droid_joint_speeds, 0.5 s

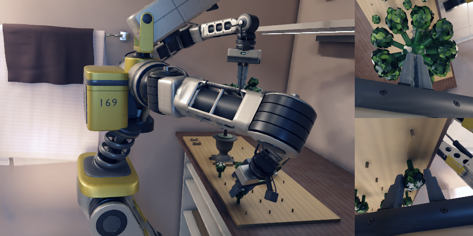R joints 94 72 -125 124 -72 42 116, 301 -183 833, -8 57 -82, -99 -13 0, 34. L joints 120 24 -94 89 -63 99 -68, 428 75 1122, 0 0 -100, -72 69 0, 4. Torso joints 387. Base. Camera -163 -886 1255, 33 91 -25, 94 -33 6

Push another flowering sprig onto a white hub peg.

[0.08, 0.01, 0.07, 0.02, 0.06, 0.11, 0.05, 0.70, 0.00, 0.00, 0.00, 0.00, 0.00, 0.00, 0.00, 1.00, 0.000, 0.000, 0.000, 0.000]
